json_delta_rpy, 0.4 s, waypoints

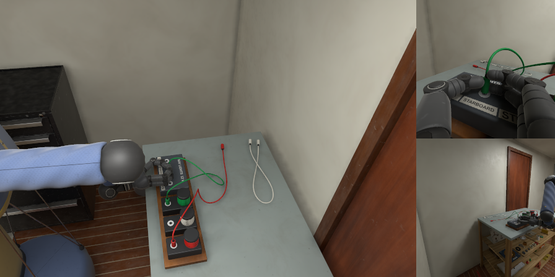R 772 -38 82, 96 28 -1, 28 -96 6, 5, tips 0 -14 157, 15 12 159, -15 15 162. Base. Camera 690 -934 1056, 20 71 -67, 97 -24 3

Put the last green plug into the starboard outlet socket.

{"arm": {"position": {"x": -2.3, "y": -1.3, "z": -15.9}, "rotation": {"roll": -0.1, "pitch": 0.1, "yaw": 0.0}, "grip": 0.00, "thumb": {"thumb_x": 0.0, "thumb_y": 18.6, "thumb_z": -12.3}, "index": {"index_x": 0.0, "index_y": -16.4, "index_z": -9.6}, "middle": {"middle_x": 0.0, "middle_y": -21.1, "middle_z": -12.4}}, "base": {"forward": -0.1, "left": 0.0, "turn_left": 0.0}}
